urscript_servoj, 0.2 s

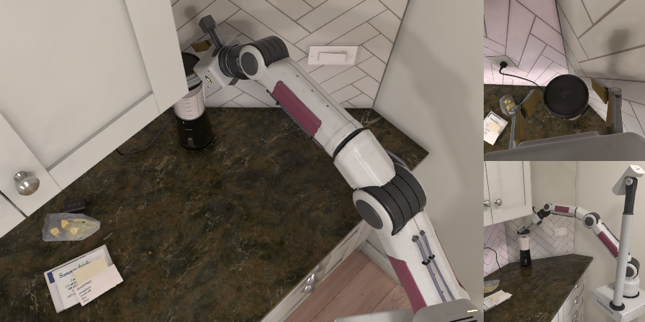R joints -32 38 48 21 45 152, 672 490 318, 49 61 -62, 78 -63 0, 117. Camera -85 414 1291, 46 -3 -89, -12 -99 -3
servoj([-0.5570, 0.6670, 0.8448, 0.3700, 0.7892, 2.6610])
rq_move(47)

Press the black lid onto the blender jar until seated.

servoj([-0.5548, 0.6720, 0.7816, 0.3499, 0.8489, 2.6884])
rq_move(118)
